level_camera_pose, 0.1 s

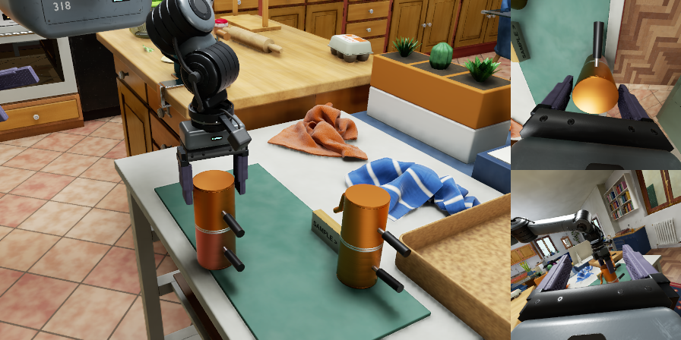R -375 251 713, 96 -24 -17, -11 24 -96, 94. L -67 413 696, -1 100 3, -93 0 -36, 80. Base. Camera 1368, 0 47 88, 100 0 0
R406563428596476483489524404094 L483603424499600503407500464080 B500500500

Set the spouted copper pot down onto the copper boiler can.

L483603424500600503407501464088
